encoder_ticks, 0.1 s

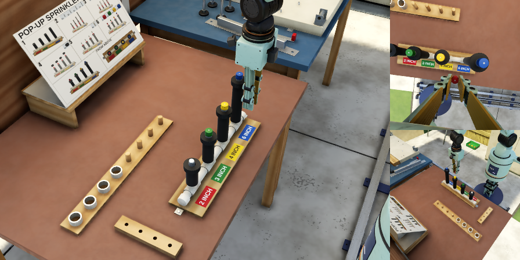R joints 19 29 125 -2 26 -17, 602 -200 210, 0 -2 -100, 0 -100 2, 21. Torso joints 165. Camera 251 834 1109, 34 -64 -69, -88 -47 0
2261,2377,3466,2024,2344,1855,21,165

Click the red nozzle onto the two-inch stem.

2212,2364,3463,2052,2364,1879,12,165
